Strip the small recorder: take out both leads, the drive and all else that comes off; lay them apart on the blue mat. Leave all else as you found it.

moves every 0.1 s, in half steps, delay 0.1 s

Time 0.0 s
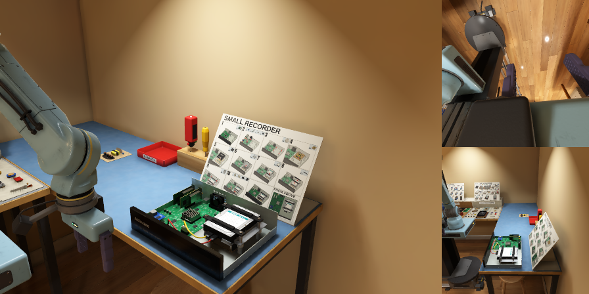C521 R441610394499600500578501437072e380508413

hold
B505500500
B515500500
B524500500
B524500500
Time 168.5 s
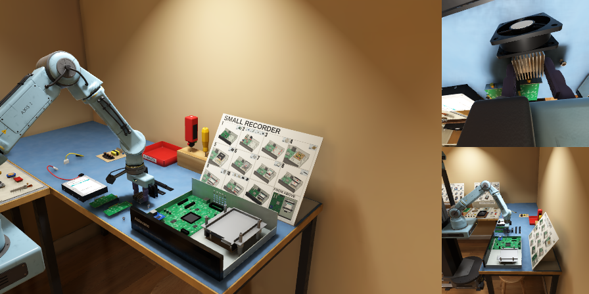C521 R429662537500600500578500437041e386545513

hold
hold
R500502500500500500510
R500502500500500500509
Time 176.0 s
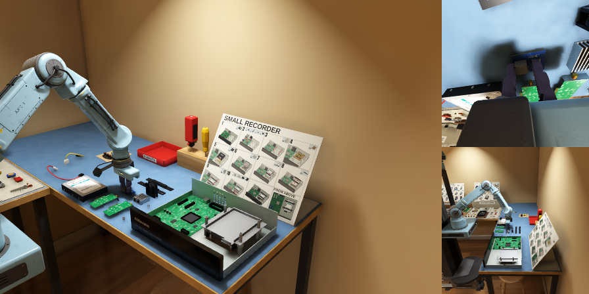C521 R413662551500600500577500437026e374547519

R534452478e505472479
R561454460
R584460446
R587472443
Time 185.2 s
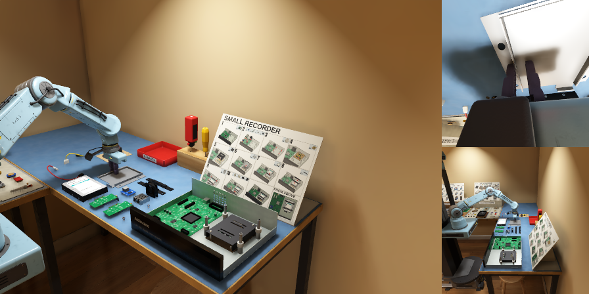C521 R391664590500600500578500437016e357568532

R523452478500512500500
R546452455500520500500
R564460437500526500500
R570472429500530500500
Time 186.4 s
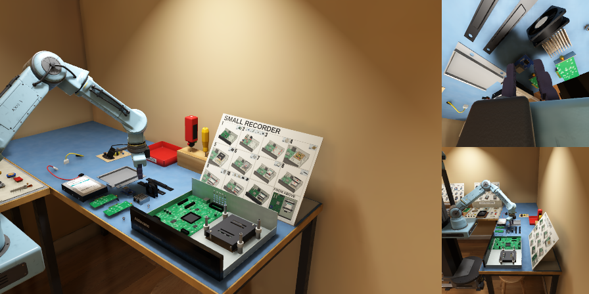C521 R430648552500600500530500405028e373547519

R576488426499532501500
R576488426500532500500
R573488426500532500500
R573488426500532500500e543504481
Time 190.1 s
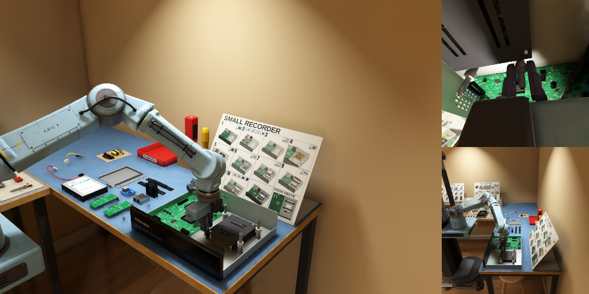C521 R495657485500600500437500422017e425566495

hold
hold
hold
R499476499
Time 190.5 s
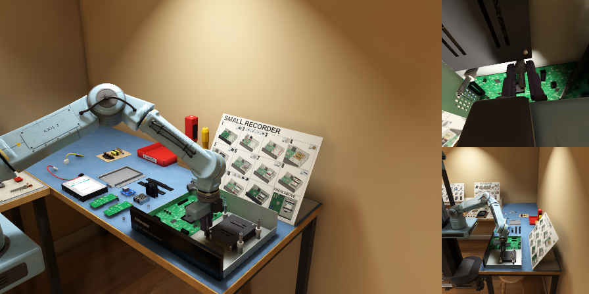C521 R495657485500600500437500422017e425566495

R499452499e486474500
R500436500e483468500
R499438501
R490442510
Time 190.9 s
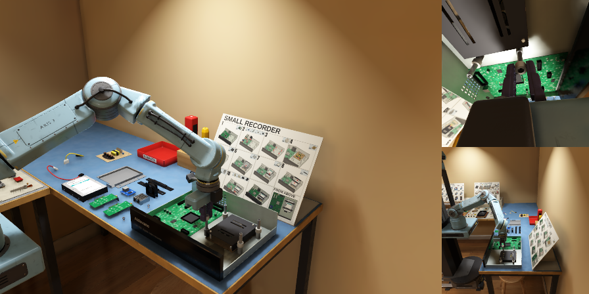C521 R495647485500600500437500422017e423561495

R477452522
R457472548
R438494566
R428512575
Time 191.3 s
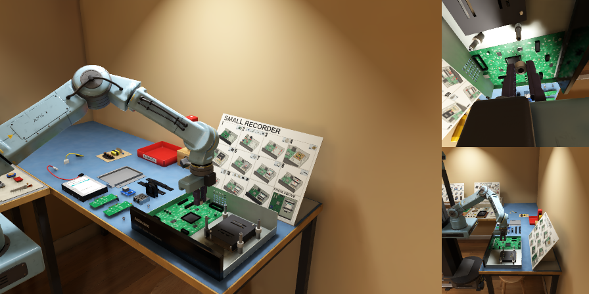C521 R488638492500600500437500422017e416554497

R430522577
R430526577e440504550
R428530575e439508549
R430530574e441510543
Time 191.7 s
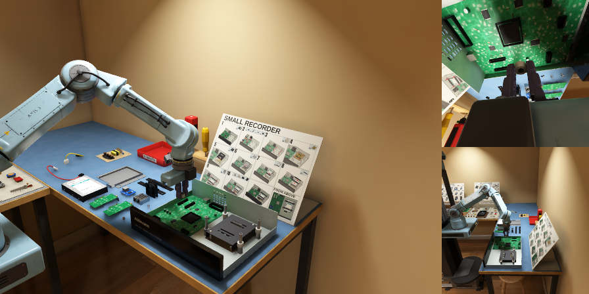C521 R471644510500600500437500422017e400552510

R428532575e443512542
R430536574e444516540
R435542568
R444550560
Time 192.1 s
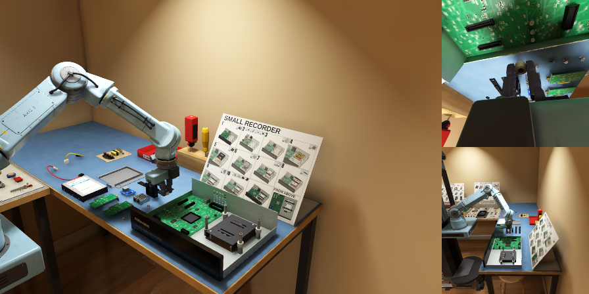C521 R456652526500600500437500423017e388556519

R457552548
R476546527
R490536510
R499528501
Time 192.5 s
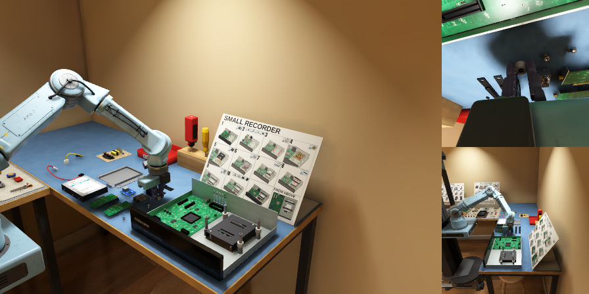C521 R450662533500600500437500422017e385562523

R500522500
R500514500
hold
hold
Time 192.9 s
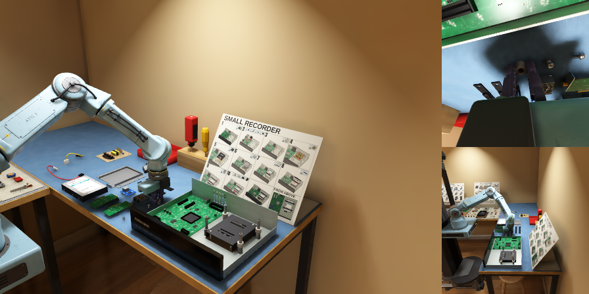C521 R450664533500600500437500422017e386564524

R500500500
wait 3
R500500500500500500510
R500500500500500500509
hold
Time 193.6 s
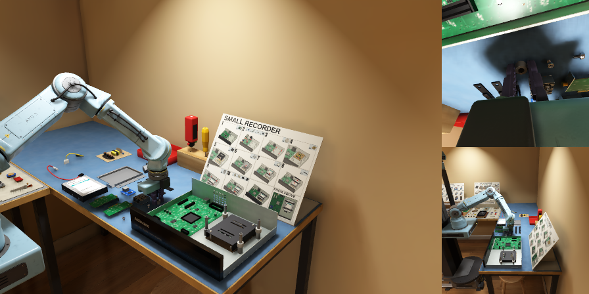C521 R450664533500600500437500422026e386564524

hold
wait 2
R503484500
R509468497500500500503
R527454479
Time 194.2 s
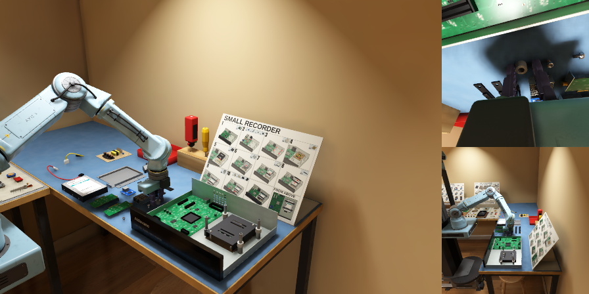C521 R450663533500600500437500422026e386563523

R546448458
R562454440
R569466436
R573474432
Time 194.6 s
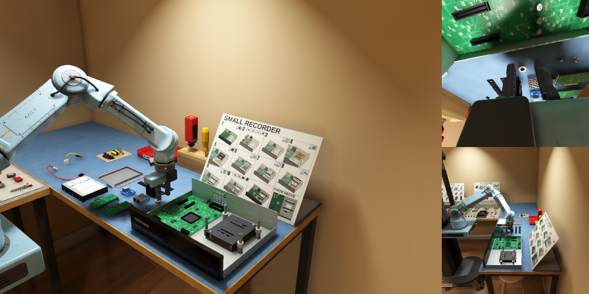C521 R459653525500600500437500422029e391557518

R573476429
R573478429e558502463
R574482427e558508463
R573484429
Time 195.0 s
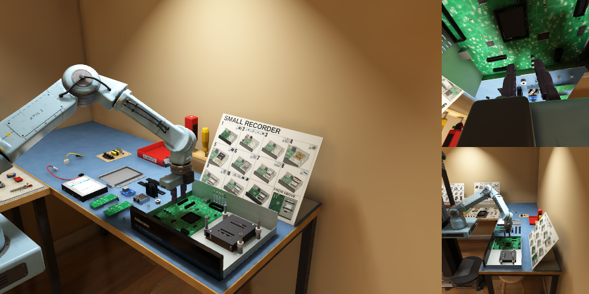C521 R475648510500600500437500422029e404556509

R574482427
R573480429
R574482430
R576482429
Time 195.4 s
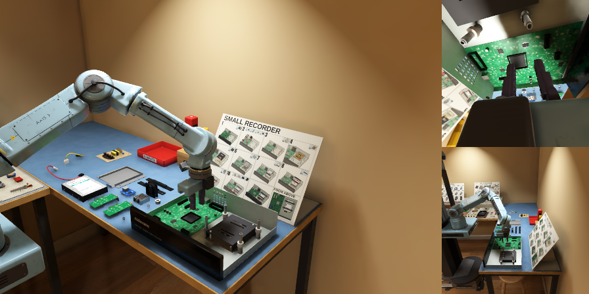C521 R493643493500600500437500422029e421559496

R573482429
R573482429
R573488429
R572494430
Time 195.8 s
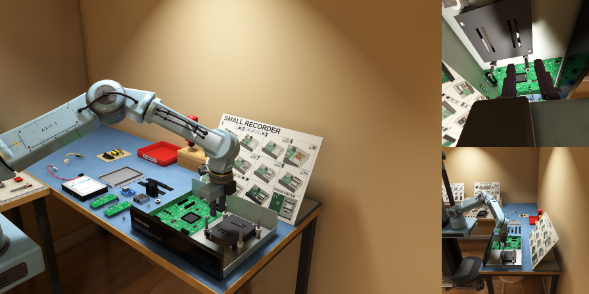C521 R507640479500600500437500422029e430562486

R564502437
R543514458
R521522479e517532483
R509516494
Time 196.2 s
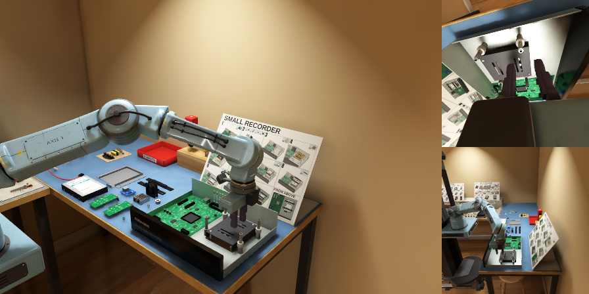C521 R520640466499600500437500422029e441572473

hold
hold
hold
hold
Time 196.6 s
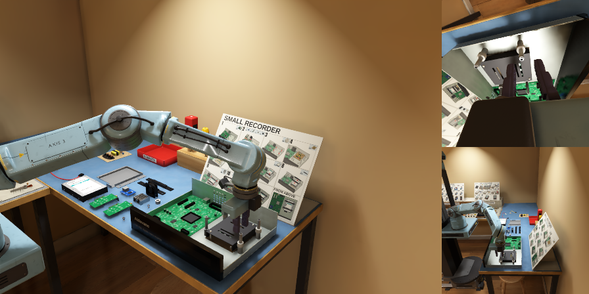C521 R521642465500600500437500422029e442574472

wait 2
R500522503
R500544503
R500556503
R500552500
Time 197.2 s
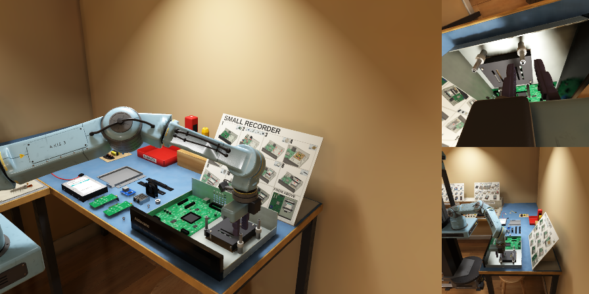C521 R521647466500600500437500422029e442576473

R497542497
R497532494
R499516496
R499506499
